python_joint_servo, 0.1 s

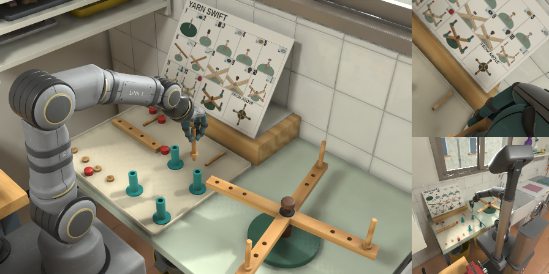R joints -5 -5 -1 125 -3 23 4, 460 38 189, 0 1 -100, 100 3 0, 4, tips 13 31 105, 18 49 106, 4 45 104. Torso joints 579. Base. Camera -265 -717 991, 57 56 -61, 70 -72 0
arm.servo_j([-0.084, -0.093, -0.015, 2.190, -0.045, 0.397, 0.074])
arm.gripper.move(0.004)
arm.move_thumb(0.013, 0.031, 0.105)
arm.move_index(0.018, 0.049, 0.106)
arm.move_middle(0.004, 0.045, 0.104)
torso.move(0.579)
base.move(0.000, 0.000, 0.000)

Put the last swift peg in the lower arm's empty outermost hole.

arm.servo_j([-0.058, -0.116, -0.208, 2.198, 0.202, 0.430, -0.336])
arm.gripper.move(0.000)
arm.move_thumb(0.015, 0.042, 0.101)
arm.move_index(0.017, 0.040, 0.103)
arm.move_middle(0.004, 0.044, 0.103)
